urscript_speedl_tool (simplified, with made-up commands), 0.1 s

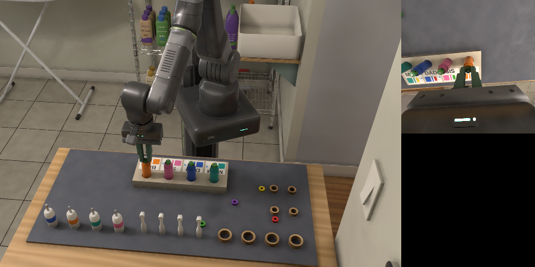R -170 912 947, 0 100 0, -99 0 10, 12. Base. Camera 1026, 0 65 76, 100 0 0

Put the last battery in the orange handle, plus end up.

speedl(in_tool([0.001, 0.001, 0.008, 0.00, 0.00, 0.00]), a=5)
rq_move(185)
set_base([0.000, 0.000, 0.00])
